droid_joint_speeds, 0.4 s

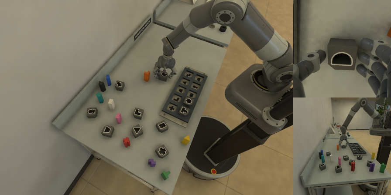R joints -43 50 -26 107 29 36 -53, 541 190 40, 0 -1 -100, 82 57 0, 63, tips 0 -44 175, 30 42 178, 0 42 178, -30 43 178. Torso joints 882. Base. Camera 64 776 927, 39 -35 -85, -63 -78 3

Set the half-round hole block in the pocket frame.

[0.00, 0.00, 0.00, 0.00, 0.00, 0.00, 0.00, 0.72, 0.000, 0.024, 0.000, 0.000, -0.024, 0.000, 0.000, -0.025, 0.000, 0.000, -0.025, 0.000, 0.000, 0.000, 0.000, 0.000]
